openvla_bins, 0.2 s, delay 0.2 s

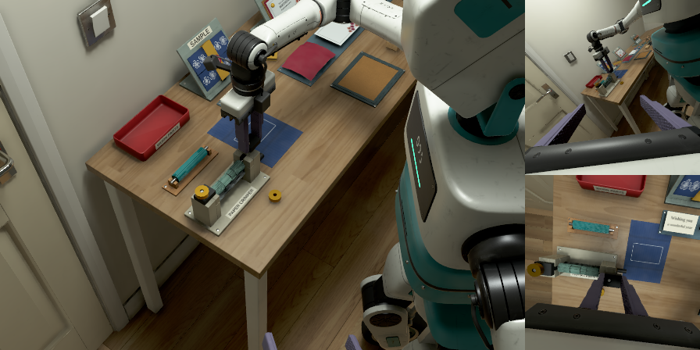R -28 -78 1351, 1 61 79, 58 -64 50, 37. L 75 262 932, -21 -49 85, 95 10 30, 128. Base. Camera 1956, 0 -61 -79

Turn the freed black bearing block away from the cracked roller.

128 128 128 128 128 128 18 128 128 128 128 128 128 255 128 128 128
